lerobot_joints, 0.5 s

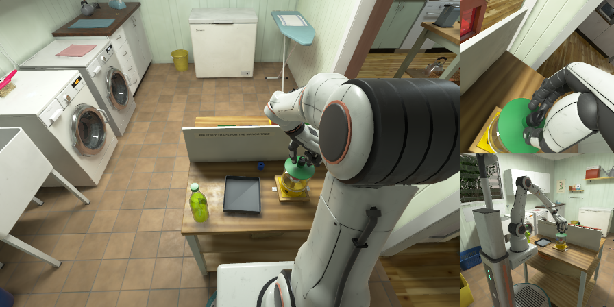R joints 2 11 117 -63 71 95, 531 -148 209, -1 1 -100, -3 -100 -1, 33, tips 22 40 177, 34 94 178, 9 94 178, -14 57 93, -31 56 83. Torso joints 526. Base. Camera 20 153 827, 67 -3 -74, -4 -100 0
{"j1.pos": 2.1, "j2.pos": 11.1, "j3.pos": 116.8, "j4.pos": -62.8, "j5.pos": 71.0, "j6.pos": 94.5, "grip.pos": 24, "thumb_x.pos": 21.5, "thumb_y.pos": 39.5, "thumb_z.pos": 176.6, "index_x.pos": 34.0, "index_y.pos": 93.5, "index_z.pos": 177.9, "middle_x.pos": 9.0, "middle_y.pos": 93.8, "middle_z.pos": 177.6, "ring_x.pos": -13.8, "ring_y.pos": 57.3, "ring_z.pos": 93.0, "little_x.pos": -30.7, "little_y.pos": 56.2, "little_z.pos": 83.2, "t1.pos": 526.4, "forward.pos": 0.0, "left.pos": 0.0, "turn_left.pos": 0.0}

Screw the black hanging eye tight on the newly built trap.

{"j1.pos": 10.5, "j2.pos": -1.7, "j3.pos": 132.2, "j4.pos": -58.0, "j5.pos": 31.3, "j6.pos": 69.2, "grip.pos": 24, "thumb_x.pos": 22.0, "thumb_y.pos": 39.8, "thumb_z.pos": 176.6, "index_x.pos": 33.9, "index_y.pos": 92.9, "index_z.pos": 177.8, "middle_x.pos": 8.9, "middle_y.pos": 93.4, "middle_z.pos": 177.6, "ring_x.pos": -13.8, "ring_y.pos": 57.4, "ring_z.pos": 93.3, "little_x.pos": -29.7, "little_y.pos": 55.2, "little_z.pos": 84.9, "t1.pos": 526.3, "forward.pos": 0.0, "left.pos": 0.0, "turn_left.pos": 0.0}
